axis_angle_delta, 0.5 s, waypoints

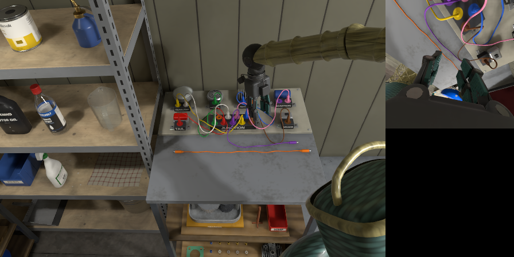R 745 -55 991, -21 -8 -98, 37 -93 0, 46. Base. Camera -71 274 1845, 68 -5 -73, -17 -98 -9

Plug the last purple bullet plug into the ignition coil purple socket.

position: -1.7 -4.4 -2.1; rotation: -0.42 0.52 0.75 44.4
base: 0.0 0.0 0.0
